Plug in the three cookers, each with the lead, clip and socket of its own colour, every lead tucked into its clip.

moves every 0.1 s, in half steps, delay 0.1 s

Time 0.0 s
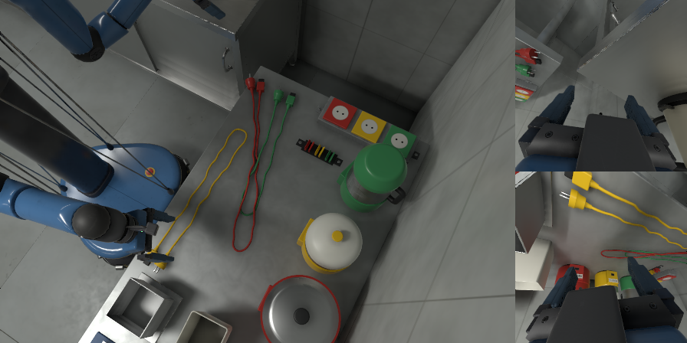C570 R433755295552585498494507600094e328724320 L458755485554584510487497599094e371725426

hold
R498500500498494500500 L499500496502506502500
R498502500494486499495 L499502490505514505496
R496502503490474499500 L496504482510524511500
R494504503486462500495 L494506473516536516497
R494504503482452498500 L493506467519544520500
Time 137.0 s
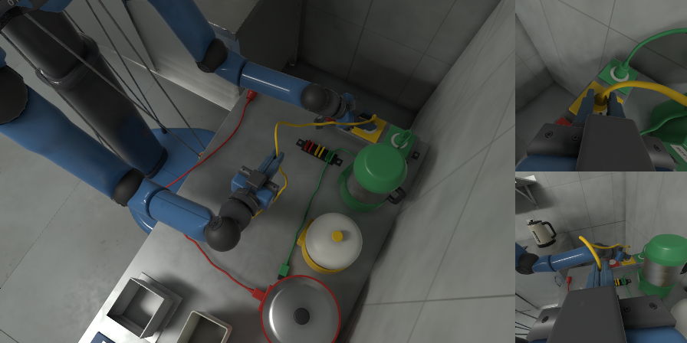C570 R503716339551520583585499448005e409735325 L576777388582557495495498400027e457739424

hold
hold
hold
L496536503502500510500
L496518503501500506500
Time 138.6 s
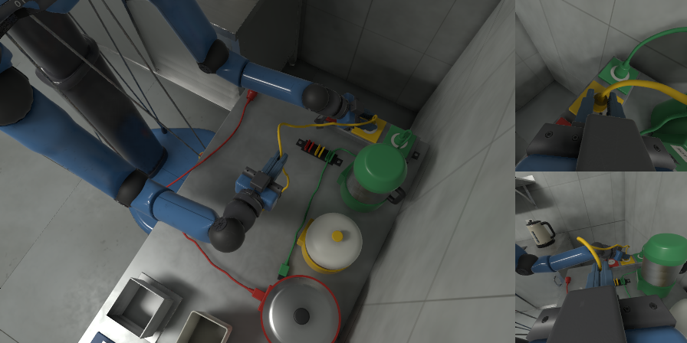C570 R505716338551521583585500448005e409735325 L576777388581558495495498400028e456740425

hold
L496502501
L480488501
L456472504500500502500
L437460509499504506500
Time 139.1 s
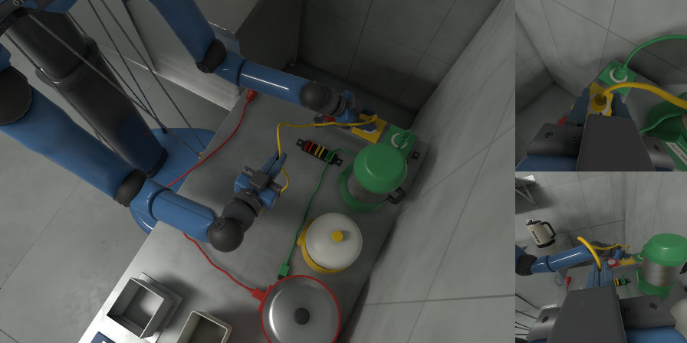C570 R504716338551521583585499448005e409735325 L574773388582557495495498400042e454741425

R496500503498502498500 L425454515498508511500
R497514507491504497500 L421454522497512519500
R500532514485506495500 L419458524494516525500
R502552522478510490500 L417470523493520532500
R503568528471514485500 L412486519494522536494
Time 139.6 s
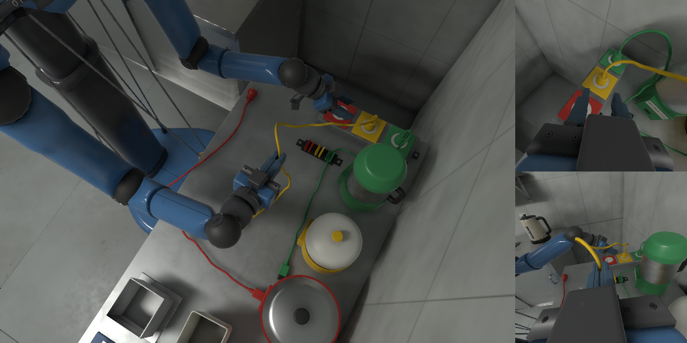C570 R504721340555526580583492445005e405738328 L552761393570569484485492401042e440744433

R501574530467516483500 L410510509494522536500
R499576531465518484500 L411530501494524536490
R501576528462518482500 L414542495494524538500
R501576528463516484500 L420544494494522536494
R501574528461516486500 L436538495495518529500
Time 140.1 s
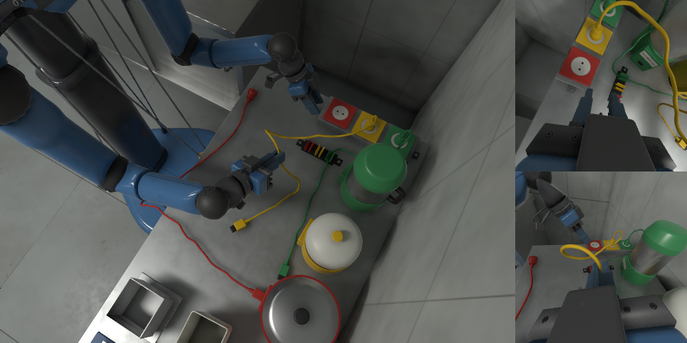C570 R505740348569537562572463441005e393743338 L530765394543585469470481406032e435745435

R503572528459516487500 L457528497496512521500
R501568526458514489500 L477514498
R501568526456512491500 L492504499
R501568526452512492500
R500566524452512492500
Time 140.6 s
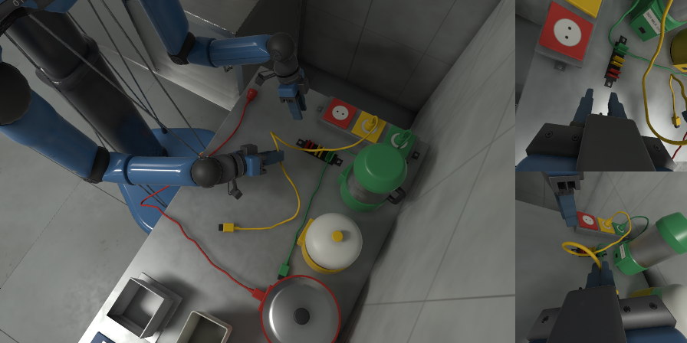C570 R505762356582548531558431455005e378745345 L520771393526589463465473410030e433745436

R500566524452512494500
R500564524450512494500
R500558522454512494500
R499550520460510493500
R500536514469506495500 L500500500
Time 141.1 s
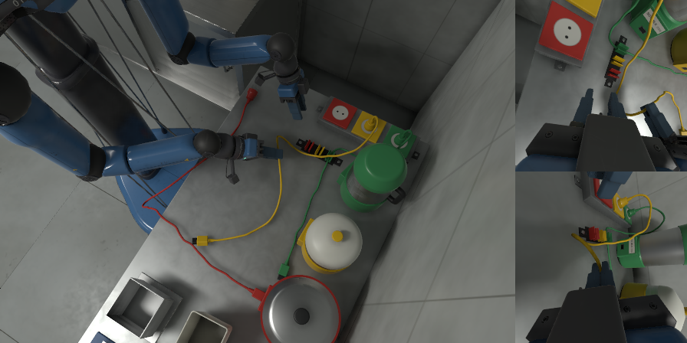C570 R505777363586550503550415482005e376746346 L520771393526589463465473410030e433745436

R501524508479504498500
R500510502489504498500
R500502500
hold
hold
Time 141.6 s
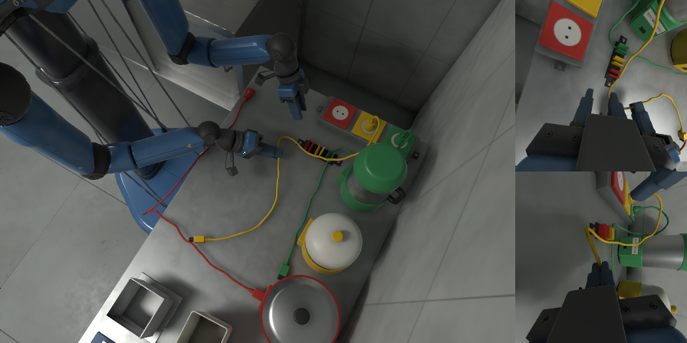C570 R505783365588547491546412494005e378745347 L520771393526589463465473410030e433745436

hold
hold
hold
hold
hold
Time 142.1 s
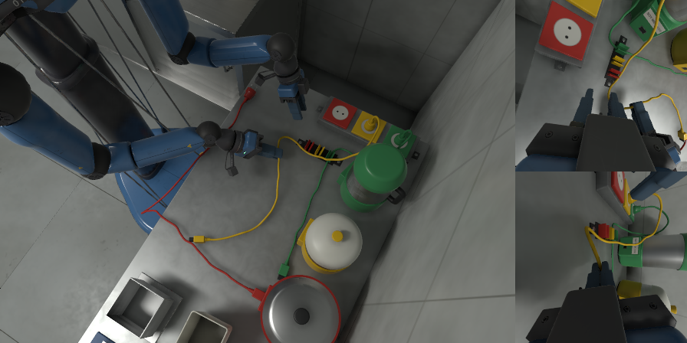C570 R505783365588547491546412494005e378745347 L520771393526589463465473410030e433745436

hold
hold
hold
hold
hold
R500502500 L500502500
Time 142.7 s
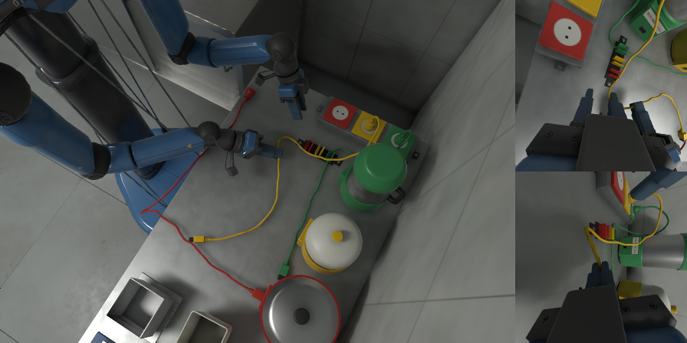C570 R505783365588547491546412494005e378745347 L520771393526589463465473410030e433745436

Re502486500 Le496486501
Re504474501 Le492474501
Re504468501 Le492468503
Re506466501 Le492468503
Re506466501 Le492466503
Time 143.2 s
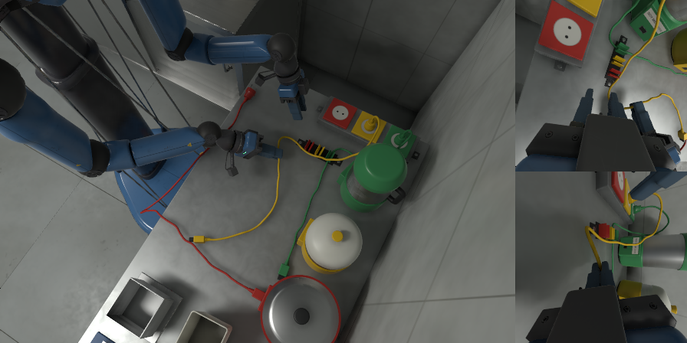C570 R505783365588547491546412494005e379739347 L520771393526589463465473410030e431739437

R498498500e506470501 Le494470501
Re504478501 L500498500e496478501
Le498488500
hold
hold
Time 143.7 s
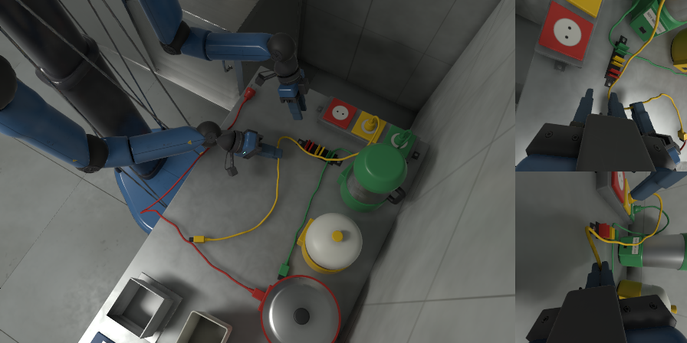C570 R505783365588547491546412494005e380734347 L520771393526589463466473410030e430734437

hold
L497504494507504507500
L496512487514508512497
L496518478519512517500
L498520474524514520500
L498520474526514520500
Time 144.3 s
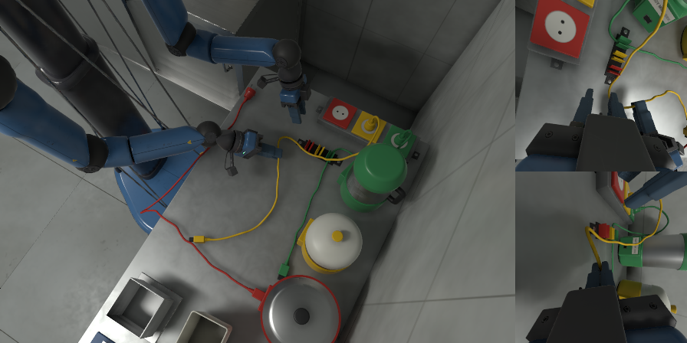C570 R505783365588547491546412494005e380734347 L519774390517594470462478410030e436734435

L496520474526514520500
L496518476526514522500
L496518476526514522500
L496518474526514520500
L496516476525514518497
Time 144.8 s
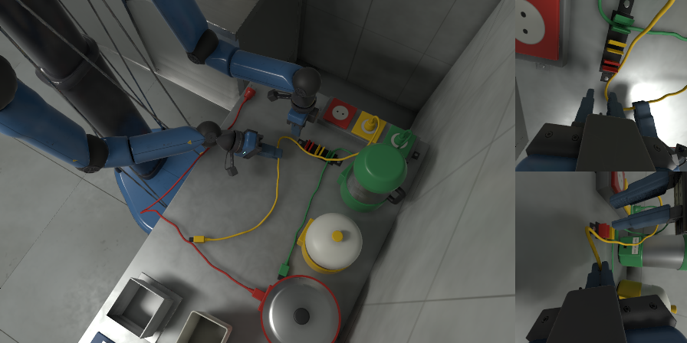C570 R505783365588547491546412494005e380734347 L519780383494600494453492412027e452730425

L497512480521512517500
L498508486514508512500
L499504492507504507500
L498500498502502502500
hold
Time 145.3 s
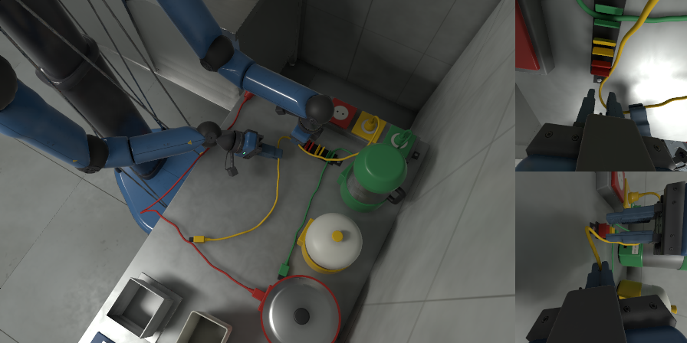C570 R505783365588547491547412494005e380734347 L518783379481598511446500416024e462724415

hold
L496512503500498500500
L493524505500494502500
L491530506500492502500
L489530508500494502500
